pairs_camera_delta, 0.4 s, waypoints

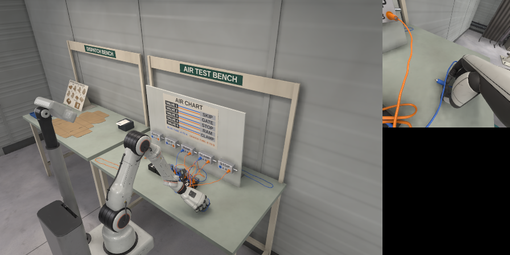R 62 492 1673, 21 67 71, 87 21 -45, 0, tips 24 56 157, 25 81 159, 9 63 91, -15 60 81, -31 58 73. Base. Camera 2063, -2 -89 -46

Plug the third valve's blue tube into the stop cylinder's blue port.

position x=-1 y=+1 z=+0 rotation rx=+0.0 ry=-0.1 rz=+0.1 grip=+55 thumb thumb_x=-4 thumb_y=-46 thumb_z=+20 index index_x=-4 index_y=+37 index_z=+19 middle middle_x=+0 middle_y=-2 middle_z=+14 ring ring_x=+0 ring_y=-2 ring_z=+8 little little_x=+1 little_y=-2 little_z=+8 | base forward=+0 left=+0 turn_left=+0.0
